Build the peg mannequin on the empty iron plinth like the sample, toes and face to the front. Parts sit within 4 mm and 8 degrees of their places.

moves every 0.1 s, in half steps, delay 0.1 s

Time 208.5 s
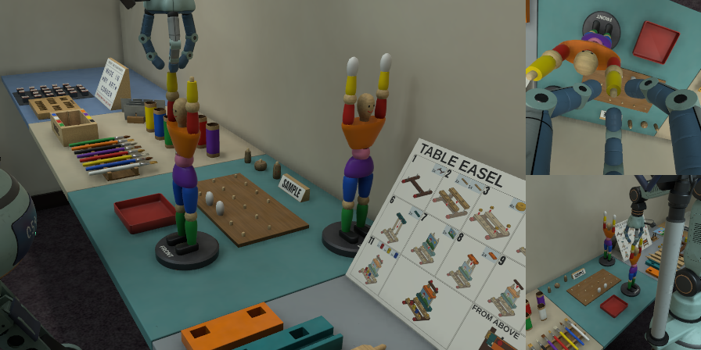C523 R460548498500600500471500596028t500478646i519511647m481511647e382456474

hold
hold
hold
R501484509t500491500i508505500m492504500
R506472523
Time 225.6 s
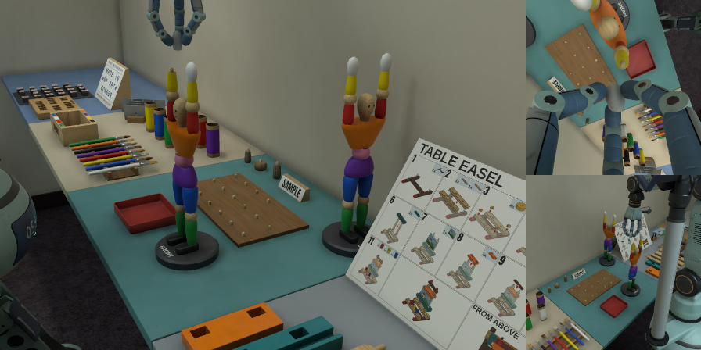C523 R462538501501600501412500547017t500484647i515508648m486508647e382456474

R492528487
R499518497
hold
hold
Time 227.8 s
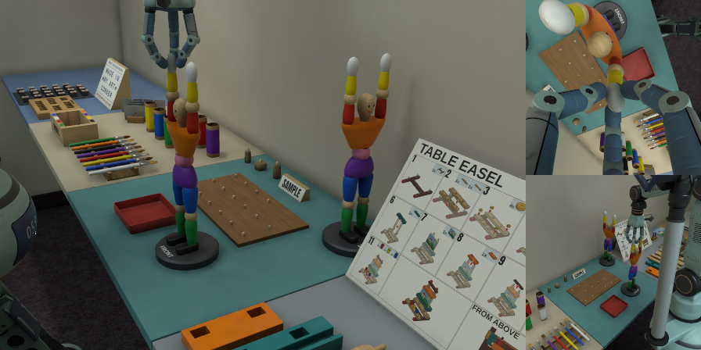C523 R460548498500600500412500547017t500484646i515508648m486508647e382456474

Rt500496500i503502500m496502500
Rt500493500i506504499m493504499
Rt500495500i505503499m495503499
Ri502502499
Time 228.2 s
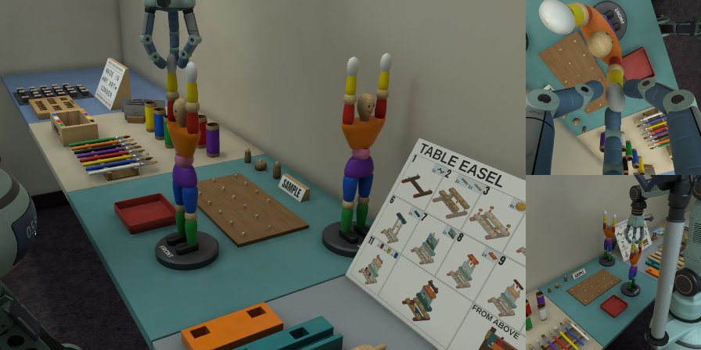C523 R460548498500600500412500547027t500478647i519510647m481510647e382456474

Rm500501500
R500498500
R500494500
R500486500
R500476500
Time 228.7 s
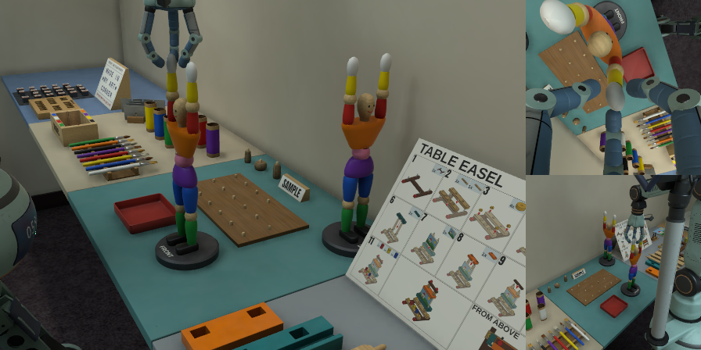C523 R460547498500600500412500547031t500477647i520512647m480512647e382456474

R500472500
R500472500
R500478500
hold
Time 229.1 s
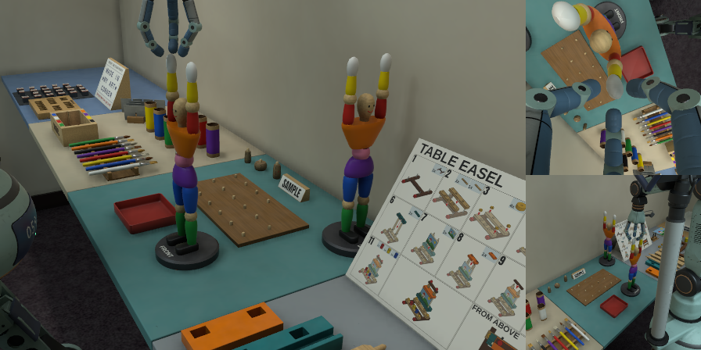C523 R460541498500600500412500547031t500477647i520512647m480512647e380455473

hold
hold
R503486499t500488500i510506500m490506500
R506474494t500476500i520512500m479512500
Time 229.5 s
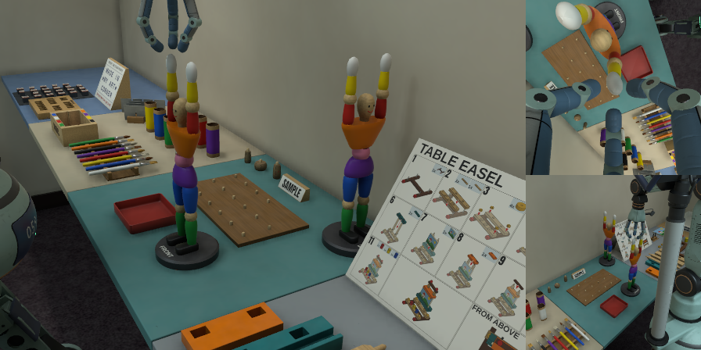C523 R460540498500600500412500547031t500477647i520512647m480512647e380455473

R516470482t500467500i529517500m470517500
R529472467t500471500i527516500m473515500
R547480450
R560490435i509505499
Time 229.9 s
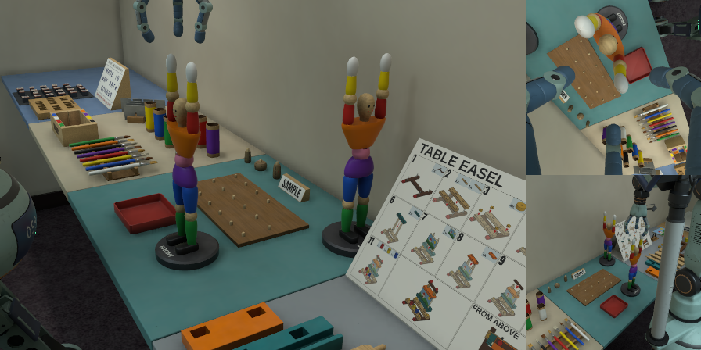C523 R463534494500600500412500547092t500445647i546527647m454527648e380455473

R566496428m497502499
R567498427
R558500436
R547502450
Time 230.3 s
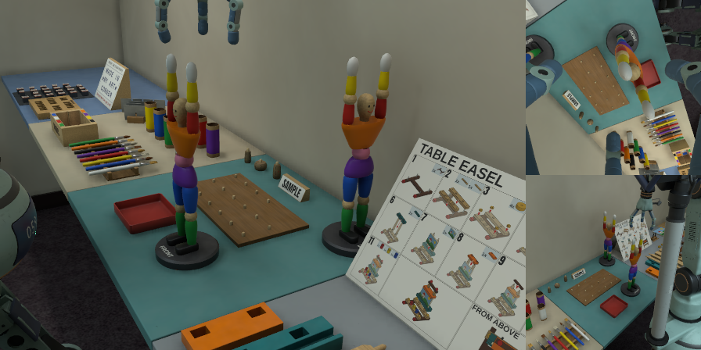C523 R477532479500600500412500547110t500437647i555532647m446531647e391458474

R532502466
R520500477
hold
hold
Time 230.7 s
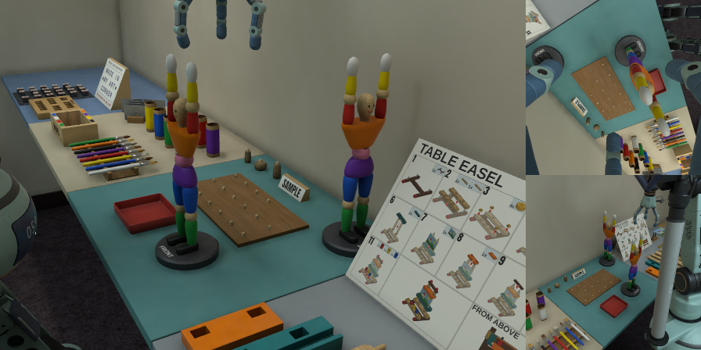C523 R485533470500600500412500547110t500437647i555532646m445532647e398460472

R500500500
hold
hold
hold
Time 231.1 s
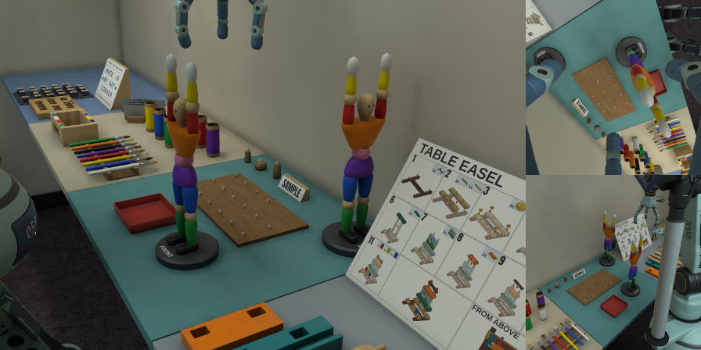C523 R485533470500600500412500547110t500437647i555532646m445532647e398460472

hold
hold
hold
hold
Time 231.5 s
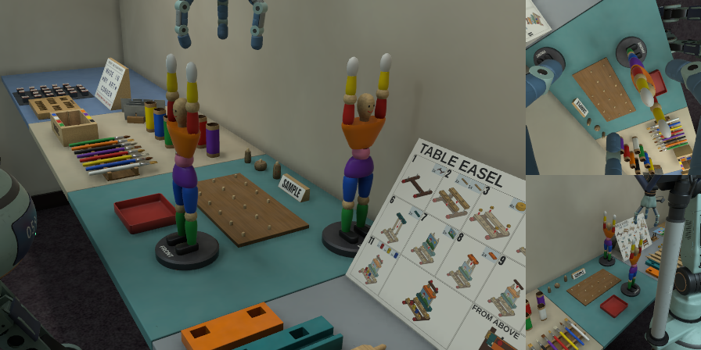C523 R485533470500600500412500547110t500437647i555532646m445532647e398460472

hold
hold
hold
hold
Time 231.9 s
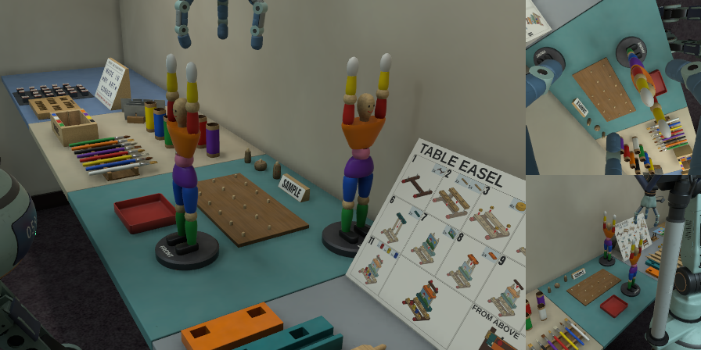C523 R485533470500600500412500547110t500437647i555532646m445532647e398460472

done
